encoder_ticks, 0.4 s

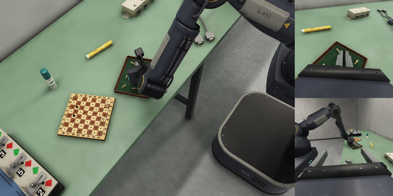R joints 15 45 3 99 60 79 38, 454 -63 215, -9 99 -7, 100 8 -2, 110. L joints 12 64 -48 88 104 74 34, 561 374 19, 69 -50 -53, -59 -81 0, 6. Torso joints 524. Camera 134 809 755, 36 -39 -85, -79 -61 -5
2220,2557,2085,3179,2732,2948,2482,110,2189,2771,1501,3050,3235,2896,2434,6,524

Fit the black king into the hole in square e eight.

2220,2556,2085,3180,2732,2948,2482,110,2168,2743,1478,3057,3215,2876,2434,3,524
